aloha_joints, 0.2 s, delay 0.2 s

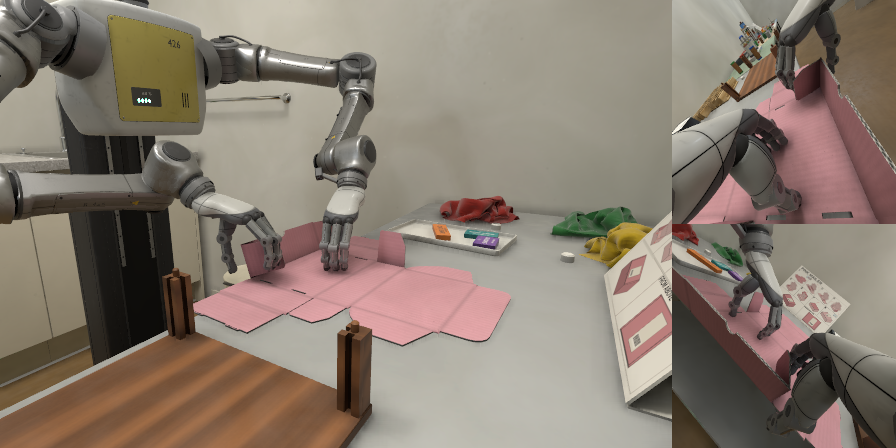R joints 30 48 -77 127 -11 -71 81, 496 -109 794, 22 6 -97, 94 25 23, 70, tips 12 8 134, 25 94 136, 7 94 135, -11 94 131. L joints 77 43 -110 103 56 -15 23, 587 43 778, 1 0 -100, -29 96 -1, 70, tips 12 -8 134, 25 -94 135, 7 -93 135, -11 -94 131. Torso joints 721. Base. Camera 980 -608 1037, -50 83 -24, 85 52 1
[1.341, 0.759, -1.921, 1.793, 0.982, -0.257, 0.407, 0.67, 0.012, -0.008, 0.134, 0.025, -0.094, 0.135, 0.007, -0.093, 0.135, -0.011, -0.094, 0.131, 0.517, 0.829, -1.337, 2.211, -0.198, -1.232, 1.407, 0.67, 0.012, 0.008, 0.134, 0.025, 0.094, 0.136, 0.007, 0.094, 0.135, -0.011, 0.094, 0.131, 0.721, 0.000, 0.000, 0.000]

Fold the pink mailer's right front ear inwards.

[1.326, 0.746, -1.929, 1.770, 0.988, -0.245, 0.400, 0.65, 0.013, -0.014, 0.134, 0.024, -0.093, 0.135, 0.006, -0.102, 0.138, -0.011, -0.095, 0.131, 0.513, 0.758, -1.328, 2.211, -0.210, -1.355, 1.430, 0.57, 0.013, 0.013, 0.134, 0.025, 0.089, 0.136, 0.006, 0.087, 0.135, -0.011, 0.088, 0.131, 0.720, 0.000, 0.000, 0.000]
